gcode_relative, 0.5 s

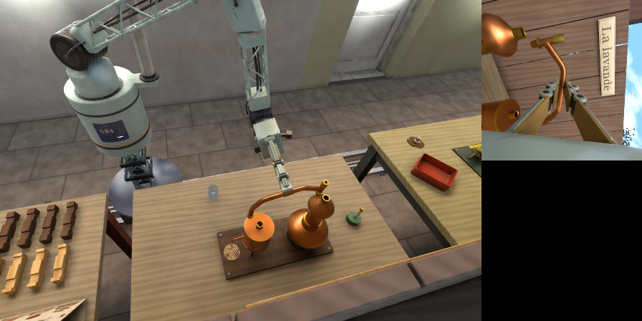R 708 608 397, 100 -5 -2, 1 -31 95, 15. Base. Camera 1067 343 1027, -60 19 -78, 24 97 5

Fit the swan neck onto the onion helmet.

G91 G1 X9.6 Y23.3 Z-3.4 A0.0 B-2.5 C0.4 S9.0
